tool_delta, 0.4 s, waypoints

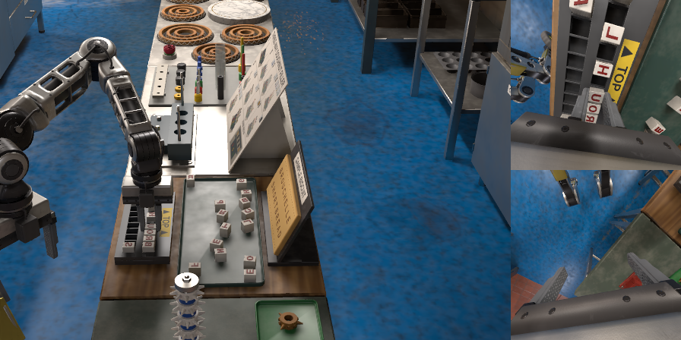R -386 790 1002, 0 100 0, 62 0 78, 110. L -228 981 1406, 1 100 0, 100 -1 4, 25. Base. Camera 1020, 1 51 86, 100 -2 0

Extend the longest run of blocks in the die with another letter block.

R500500500 L500500501500500500515 B500500500
